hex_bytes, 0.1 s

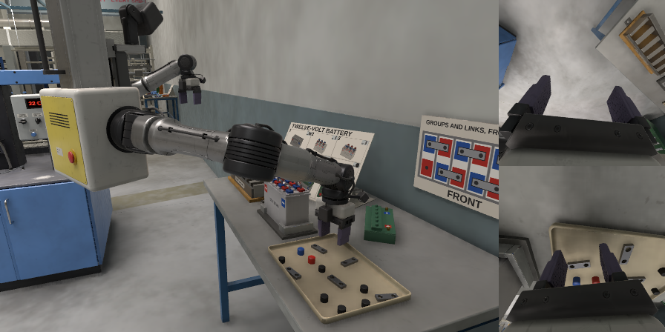R 223 436 812, 0 100 0, 59 0 -81, 55. L -281 110 1538, 0 100 0, 74 0 -68, 94. Base. Camera 477, -1 27 96, 100 3 0

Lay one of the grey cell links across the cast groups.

7EC8027DA8008008004FA800800800800800800000800800800
